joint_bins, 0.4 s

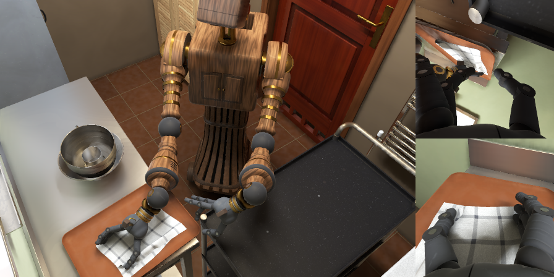R joints 63 -9 36 -53 -51 135, 918 -239 31, 78 -48 -41, -46 -88 15, 111, tips 0 -65 145, 23 63 147, 0 63 147, -23 64 147. L joints 61 -4 57 41 -92 -114, 778 38 71, 28 -69 -67, 68 63 -37, 35, tips 0 27 145, 23 -100 132, 0 -26 146, -23 -100 132. Torso joints 606. Camera 1288 154 1180, -62 -12 -77, -19 98 0

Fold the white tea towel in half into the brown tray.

137 127 111 121 128 141 238 128 127 128 128 128 128 128 128 128 128 129 128 128 128 128 128 128 128 70 128 128 128 128 128 128 128 128 128 128 128 128 128
